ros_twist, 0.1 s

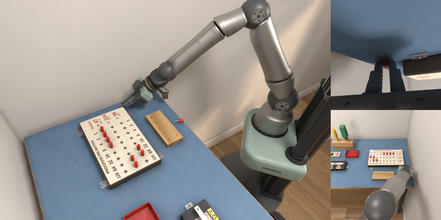R 658 209 837, 67 38 -64, -49 87 0, 10. Base. Camera 299 847 1499, 20 -69 -70, -95 -31 3

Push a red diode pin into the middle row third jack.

twist: {linear: {x: -0.008, y: 0.015, z: 0.106}, angular: {x: -0.04, y: 0.07, z: -0.11}}
gripper: {position: 0.000}
cmd_vel: {linear: {x: 0.000, y: 0.000}, angular: {z: 0.00}}
